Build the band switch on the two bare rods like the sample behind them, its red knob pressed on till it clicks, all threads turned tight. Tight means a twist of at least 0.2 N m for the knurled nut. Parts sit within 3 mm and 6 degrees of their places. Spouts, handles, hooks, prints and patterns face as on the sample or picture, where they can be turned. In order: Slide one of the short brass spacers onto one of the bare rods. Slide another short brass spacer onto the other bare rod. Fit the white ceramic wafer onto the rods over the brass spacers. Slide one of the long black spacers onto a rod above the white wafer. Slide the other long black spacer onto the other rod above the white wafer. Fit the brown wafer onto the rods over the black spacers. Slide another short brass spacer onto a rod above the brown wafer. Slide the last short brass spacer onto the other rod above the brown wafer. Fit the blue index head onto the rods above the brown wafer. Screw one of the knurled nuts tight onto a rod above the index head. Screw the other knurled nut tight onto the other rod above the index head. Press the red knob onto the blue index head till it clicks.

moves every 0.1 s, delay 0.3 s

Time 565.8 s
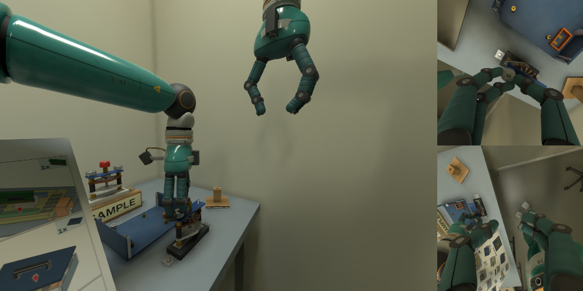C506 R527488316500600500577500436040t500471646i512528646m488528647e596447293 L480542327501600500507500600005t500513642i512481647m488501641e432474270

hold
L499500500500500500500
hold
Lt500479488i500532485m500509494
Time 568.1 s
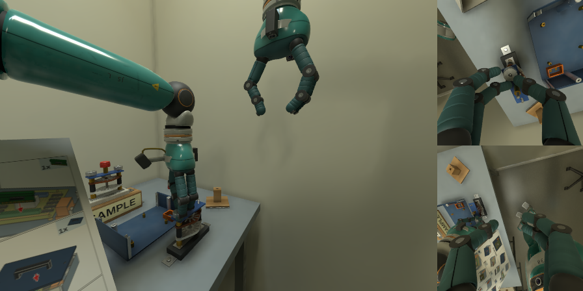C506 R527488316500600500577500436040t500471646i512528646m488528647e596447293 L480541327500600500428500569012t500515641i512477647m488495642e432472270

L498504498499450500500t500498501m500507498
L499504498499469500500m500509497
L499504498499488500500t500497500m500511496
Lt500496499m500512495
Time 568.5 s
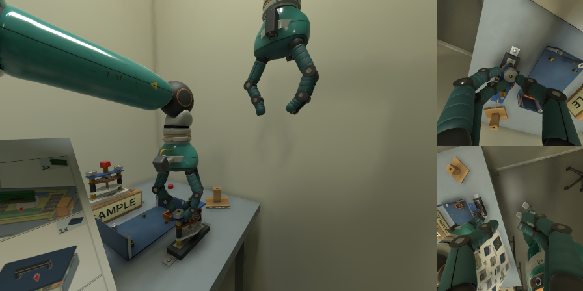C506 R527488316500600500577500436040t500471646i512528646m488528647e596447293 L479541327500600500400500498017t500517642i512477647m488490644e432471270

L500504497m500513495
Lt500505502i500506499m500499501
L500505496500501500500t500505503i500507499m500496502
L500507496m500495502
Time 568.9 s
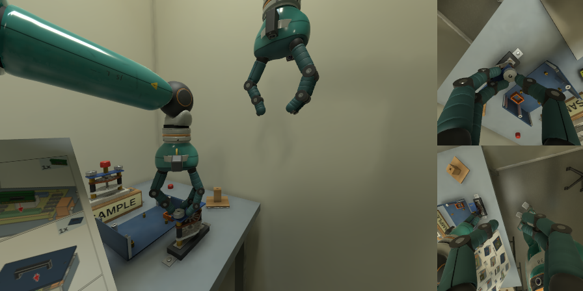C506 R527488316500600500577500436040t500471646i512528646m488528647e596447293 L479541327500600500402500480015t500516643i512477647m488491644e432471270

L499506496499502500500t500502501i500506500
L500504497499504501500t500501500i500505500
L500502498499508501500i500505500
L499502498499513500500t500493498i500504498m500505498
L499502499500524500500t500480492i500513494m500514494
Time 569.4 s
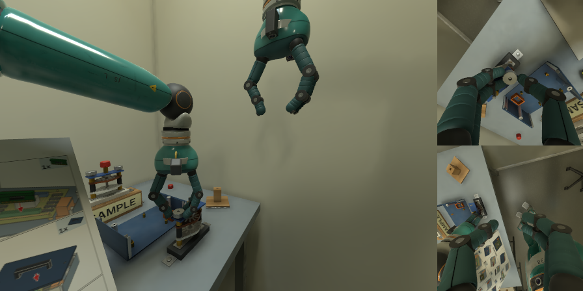C506 R527488316500600500577500436040t500471646i512528646m488528647e596447293 L479542326500600500402501482020t500521646i512484647m488485647e431472269

L499502500500534500500t500470485i500521489m500523490
L499501500499538500500t500470483i500525487m500525488
L500501500499539500500t500471484m500524489
L500501500500539500500
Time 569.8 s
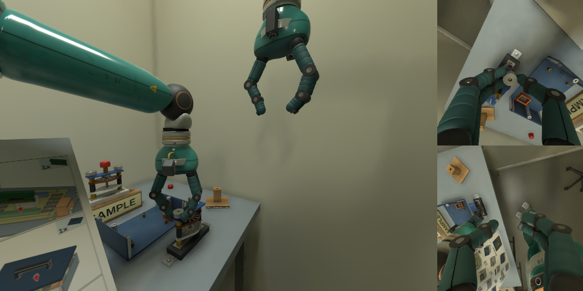C506 R527488316500600500577500436040t500471646i512528646m488528647e596447293 L479543326500600500400500510015t500518645i512486646m488486646e431472269

L500501499500538501500m500523489
L499500499500487501500i500528486m500520490
L498500498500471500500i500529485m500517491
hold
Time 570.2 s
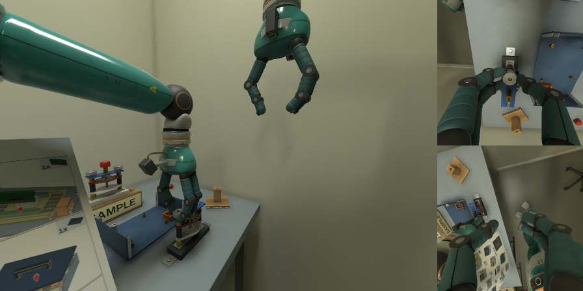C506 R527488316500600500577500436040t500471646i512528646m488528647e596447293 L480543326501600500422501562014t500517644i512484647m488490645e431473269

hold
hold
L498499497t500483493i500516494m500510496
L498498497499498501500t500498500i500502500m500501500
